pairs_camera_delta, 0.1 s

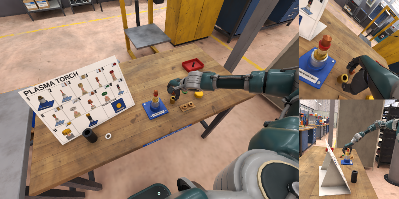R 134 -27 750, 0 61 80, -39 -73 56, 44, tips 15 17 125, 23 76 126, 6 76 125, -10 41 66, -22 39 59. Base. Head -24 53. Camera 658, 0 -60 -80

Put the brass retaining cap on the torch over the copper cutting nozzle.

position x=+5 y=+5 z=+11 rotation rx=+0.2 ry=+0.0 rz=+0.0 grip=-1 thumb thumb_x=+0 thumb_y=+1 thumb_z=+0 index index_x=+0 index_y=+0 index_z=+0 middle middle_x=+0 middle_y=-1 middle_z=+0 ring ring_x=+0 ring_y=+0 ring_z=+0 little little_x=+0 little_y=+0 little_z=+0 | base forward=+0 left=+0 turn_left=+0.0
